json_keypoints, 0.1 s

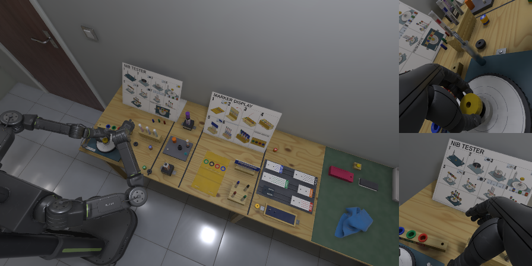R 571 -158 220, 0 47 -88, 100 -1 0, 81, tips 13 -10 103, 18 89 104, 3 90 105, -11 90 102, -24 88 86. L 514 -7 65, -1 2 -100, -73 69 2, 27, tips 13 -18 104, 20 -57 105, 4 -56 105, -9 -36 47, -18 -35 43. Base. Camera 165 -775 1382, 41 16 -90, 36 -93 0
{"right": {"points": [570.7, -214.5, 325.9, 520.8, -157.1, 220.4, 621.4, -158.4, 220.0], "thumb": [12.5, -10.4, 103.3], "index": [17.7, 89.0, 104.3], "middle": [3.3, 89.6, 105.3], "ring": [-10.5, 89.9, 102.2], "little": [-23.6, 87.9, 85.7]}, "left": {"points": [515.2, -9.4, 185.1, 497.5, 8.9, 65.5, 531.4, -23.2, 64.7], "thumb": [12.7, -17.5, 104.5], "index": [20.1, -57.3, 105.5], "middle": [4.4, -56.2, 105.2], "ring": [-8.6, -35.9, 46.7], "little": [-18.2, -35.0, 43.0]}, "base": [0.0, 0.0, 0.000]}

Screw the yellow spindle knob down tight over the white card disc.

{"right": {"points": [570.5, -214.2, 326.0, 520.6, -156.7, 220.5, 621.2, -158.1, 220.2]}, "left": {"points": [507.6, -1.6, 184.4, 489.6, 15.2, 64.6, 524.5, -17.7, 64.3], "thumb": [12.6, -16.0, 104.5], "index": [20.1, -58.4, 105.5], "middle": [4.4, -57.2, 105.2], "ring": [-8.9, -35.3, 46.9], "little": [-17.7, -34.4, 43.2]}}
